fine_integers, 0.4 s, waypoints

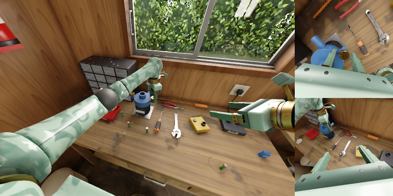R 436 -167 313, 58 52 -63, 67 -74 1, 91. L 603 130 157, -1 -1 -100, -76 -64 1, 45. Base. Head 17 41. Camera 129 25 575, 72 22 -66, 29 -96 0
43621,-16717,31289,-24165,-9308,-11640,9101,60262,13045,15726,28406,-13216,-100,4502,0,0,0,2976,7191

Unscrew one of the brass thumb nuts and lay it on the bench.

43615,-16718,31264,-24165,-9307,-11638,9101,60204,12957,15603,28409,-13210,-74,1602,2,4,0,2967,7188
